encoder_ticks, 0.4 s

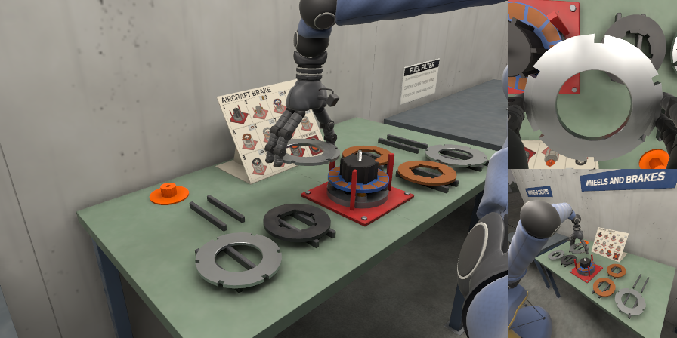R joints 15 133 -8 119 -73 42 60, 463 -606 149, 4 5 -100, 53 84 6, 152, tips 0 -95 173, 15 96 172, -15 96 171. Torso joints 304. Base. Camera 244 291 513, 34 -85 -41, -94 -35 -4
2224,3564,1956,3400,1223,2530,2725,152,0,-95,173,15,96,172,-15,96,171,304,0,0,2048

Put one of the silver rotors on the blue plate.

2312,3609,1863,3394,1178,2559,2605,152,0,-60,183,15,72,179,-15,71,179,304,0,0,2048
